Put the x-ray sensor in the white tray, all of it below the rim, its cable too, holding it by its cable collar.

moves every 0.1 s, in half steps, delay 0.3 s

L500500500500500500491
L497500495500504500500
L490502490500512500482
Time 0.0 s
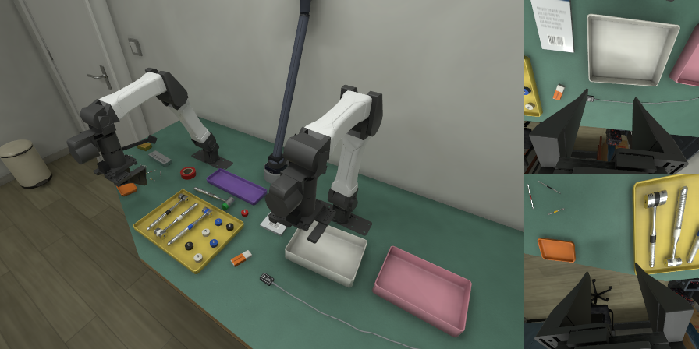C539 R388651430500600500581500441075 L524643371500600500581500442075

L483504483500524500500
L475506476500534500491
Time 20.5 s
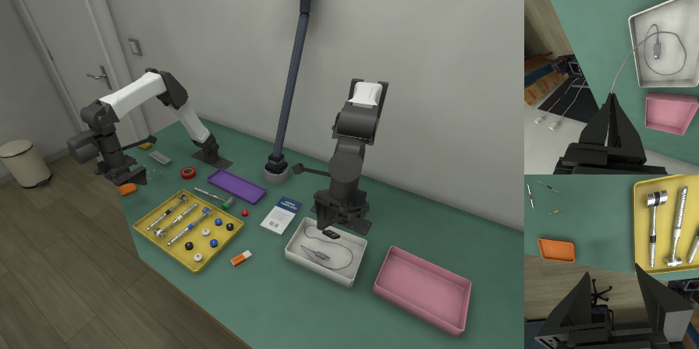C539 R388651430500600500581500441075 L531638358489594469585526547004

L529534526510512493500
L514516512
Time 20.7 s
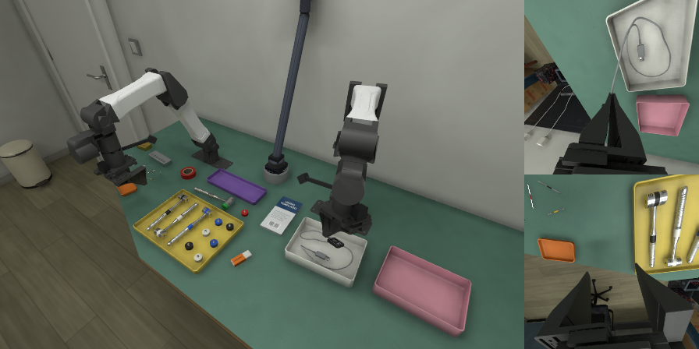C539 R388651430500600500581500441075 L535644361492597475588518544004

hold
L500502500
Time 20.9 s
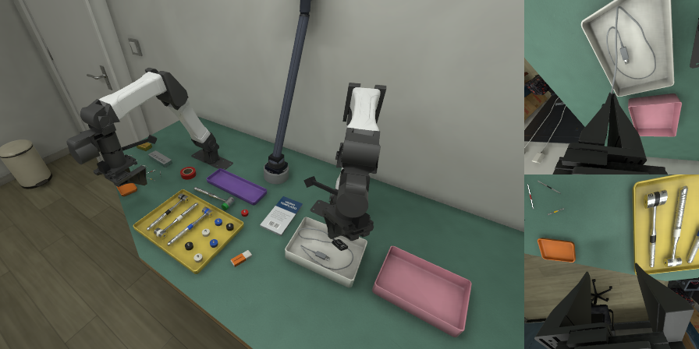C539 R388651430500600500581500441075 L539649365495598482591512539004

hold
L502500496500500500500
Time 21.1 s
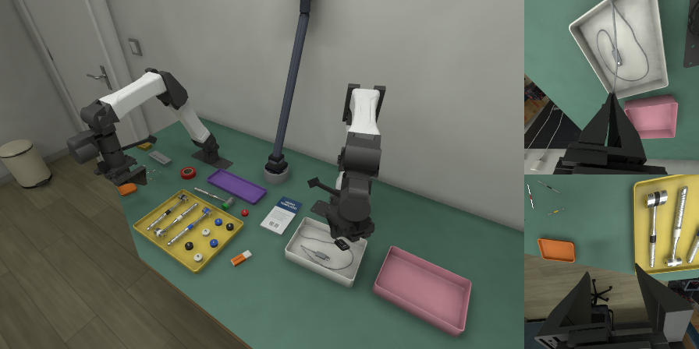C539 R388651430500600500581500441075 L540650366495598482591512539004

L510508483502492499500
L520516466504482499500
L527524449506472501500
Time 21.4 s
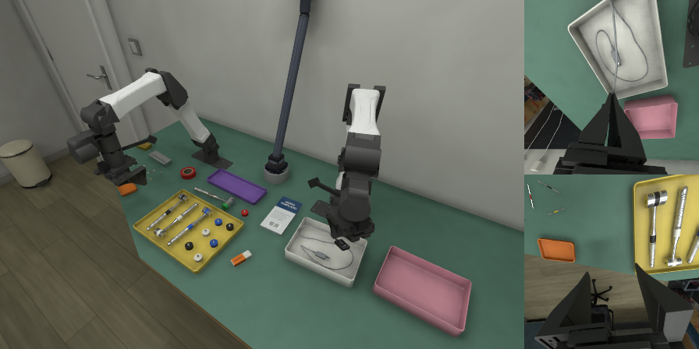C539 R388651430500600500581500441075 L540650366495598482591512539004

L531528436506468501500
L531526436506468501500
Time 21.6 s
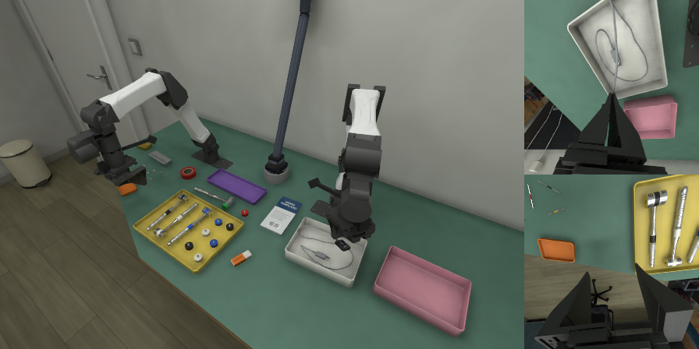C539 R388651430500600500581500441075 L541651364496598483590511541004

L526522447506474501500
L516514467
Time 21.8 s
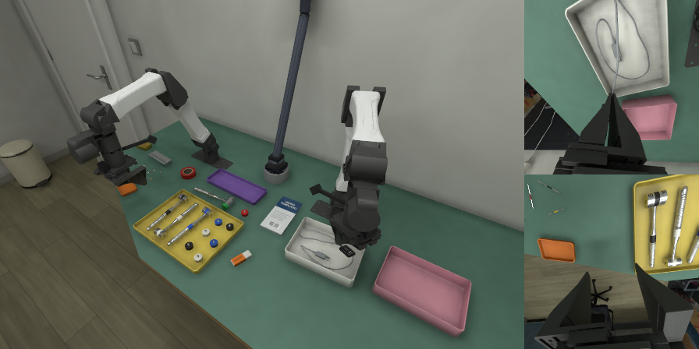C539 R388651430500600500581500441075 L544653359497599485586510550004

L506506484
L503500493500496500500
